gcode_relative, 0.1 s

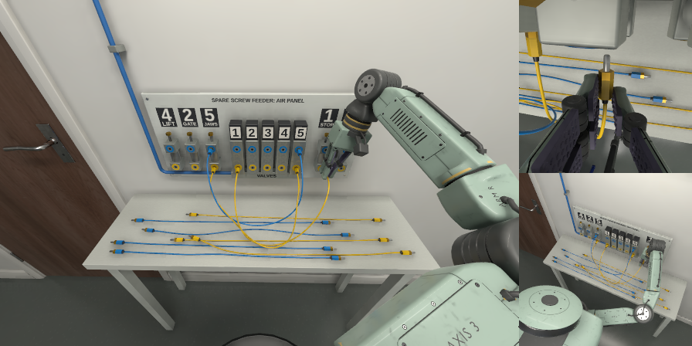R 708 -206 204, 3 22 -97, 2 -97 -22, 12. Base. Head 0 38. Camera 242 0 560, 79 0 -61, 0 -100 0

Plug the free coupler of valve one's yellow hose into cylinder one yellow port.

G91 G1 X0.2 Y-0.4 Z-0.9 A0.0 B0.0 C0.0 S0.0
